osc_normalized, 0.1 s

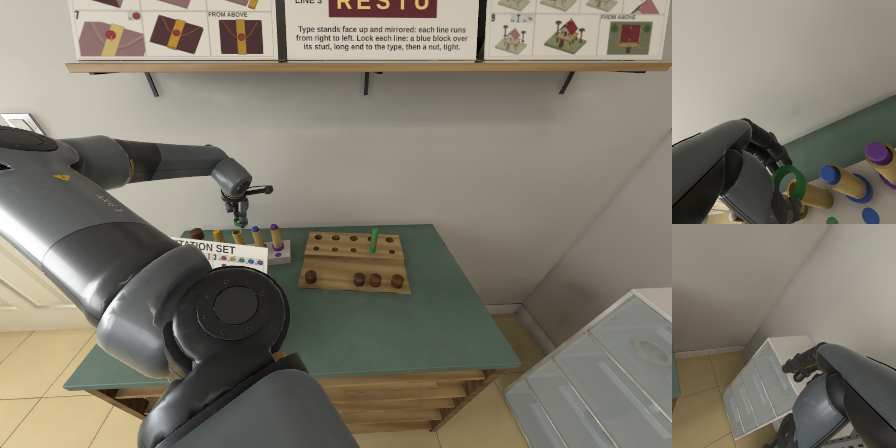R 543 -205 431, 0 0 -100, 100 0 0, 96, tips 17 -13 122, 29 106 123, 6 107 125, -18 107 121. L 228 747 191, -16 3 -99, -20 -98 0, 35, tips 16 -22 123, 26 -73 124, 6 -74 124, -14 -43 56. Base. Head 52 37. Camera 103 69 635, 49 63 -60, 79 -62 0

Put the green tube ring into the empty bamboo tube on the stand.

[0.000, 0.000, 0.000, 0.000, 0.000, 0.000, -1.00, 0.000, 0.000, 0.000, 0.000, 0.000, 0.000, 0.000, 0.000, 0.000, 0.000, 0.000, 0.000, -0.017, 0.028, -0.037, 0.003, 0.009, -0.029, 0.59, 0.000, 0.000, 0.000, 0.000, 0.000, 0.000, 0.000, 0.000, 0.000, 0.000, 0.000, 0.000, 0.000, 0.000, 0.000, 0.000, 0.000]
